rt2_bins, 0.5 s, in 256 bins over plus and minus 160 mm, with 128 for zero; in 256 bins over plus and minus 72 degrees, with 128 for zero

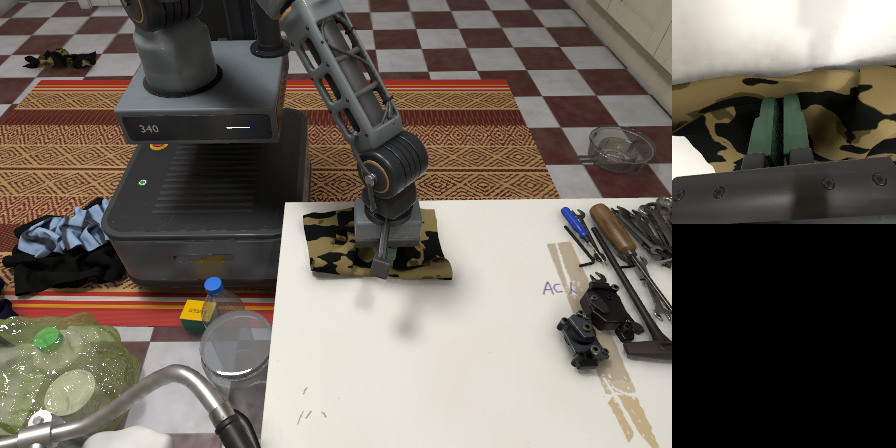R 445 384 416, 0 0 -100, 1 -100 0, 5. Camera 909 313 983, -69 -1 -73, 0 100 -1

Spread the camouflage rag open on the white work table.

0 128 131 127 128 128 128 255
